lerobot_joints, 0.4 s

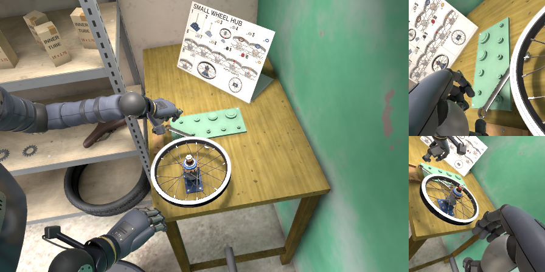R joints 17 26 -59 138 7 -75 28, 342 31 193, 18 18 -97, 69 68 26, 40, tips 15 20 124, 21 75 125, 4 74 126, -12 75 122, -27 77 109. L joints -9 38 2 116 5 -83 41, 421 438 95, -11 17 -98, -85 -53 1, 24, tips 16 -20 106, 16 -74 107, 6 -44 74, -10 -40 66, -21 -39 59. Torso joints 778. Base. Camera 475 -289 897, 6 63 -77, 98 -17 -6
{"right_j1.pos": 17.4, "right_j2.pos": 25.6, "right_j3.pos": -59.1, "right_j4.pos": 138.3, "right_j5.pos": 7.5, "right_j6.pos": -74.8, "right_j7.pos": 28.2, "right_grip.pos": 42, "right_thumb_x.pos": 14.8, "right_thumb_y.pos": 19.6, "right_thumb_z.pos": 124.0, "right_index_x.pos": 20.9, "right_index_y.pos": 74.6, "right_index_z.pos": 125.3, "right_middle_x.pos": 3.9, "right_middle_y.pos": 74.3, "right_middle_z.pos": 125.5, "right_ring_x.pos": -12.4, "right_ring_y.pos": 75.1, "right_ring_z.pos": 121.5, "right_little_x.pos": -27.1, "right_little_y.pos": 76.9, "right_little_z.pos": 109.0, "left_j1.pos": -9.4, "left_j2.pos": 37.8, "left_j3.pos": 1.9, "left_j4.pos": 116.3, "left_j5.pos": 5.4, "left_j6.pos": -83.3, "left_j7.pos": 40.8, "left_grip.pos": 25, "left_thumb_x.pos": 16.3, "left_thumb_y.pos": -20.1, "left_thumb_z.pos": 106.2, "left_index_x.pos": 16.4, "left_index_y.pos": -74.1, "left_index_z.pos": 107.3, "left_middle_x.pos": 6.0, "left_middle_y.pos": -43.6, "left_middle_z.pos": 74.4, "left_ring_x.pos": -9.9, "left_ring_y.pos": -39.8, "left_ring_z.pos": 66.2, "left_little_x.pos": -21.0, "left_little_y.pos": -39.3, "left_little_z.pos": 59.3, "t1.pos": 777.8, "forward.pos": 0.0, "left.pos": 0.0, "turn_left.pos": 0.0}

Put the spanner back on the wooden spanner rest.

{"right_j1.pos": 17.4, "right_j2.pos": 25.6, "right_j3.pos": -59.1, "right_j4.pos": 138.3, "right_j5.pos": 7.5, "right_j6.pos": -74.7, "right_j7.pos": 28.2, "right_grip.pos": 42, "right_thumb_x.pos": 14.9, "right_thumb_y.pos": 18.7, "right_thumb_z.pos": 124.3, "right_index_x.pos": 20.9, "right_index_y.pos": 74.8, "right_index_z.pos": 125.2, "right_middle_x.pos": 4.0, "right_middle_y.pos": 74.0, "right_middle_z.pos": 125.2, "right_ring_x.pos": -12.3, "right_ring_y.pos": 74.4, "right_ring_z.pos": 121.5, "right_little_x.pos": -27.1, "right_little_y.pos": 77.1, "right_little_z.pos": 109.0, "left_j1.pos": -6.0, "left_j2.pos": 35.1, "left_j3.pos": -0.5, "left_j4.pos": 108.6, "left_j5.pos": -4.4, "left_j6.pos": -88.5, "left_j7.pos": 46.3, "left_grip.pos": 24, "left_thumb_x.pos": 16.3, "left_thumb_y.pos": -19.9, "left_thumb_z.pos": 106.2, "left_index_x.pos": 16.4, "left_index_y.pos": -72.1, "left_index_z.pos": 106.8, "left_middle_x.pos": 6.6, "left_middle_y.pos": -43.5, "left_middle_z.pos": 74.4, "left_ring_x.pos": -9.9, "left_ring_y.pos": -40.8, "left_ring_z.pos": 65.7, "left_little_x.pos": -20.8, "left_little_y.pos": -39.4, "left_little_z.pos": 58.8, "t1.pos": 777.8, "forward.pos": 0.0, "left.pos": 0.0, "turn_left.pos": 0.0}
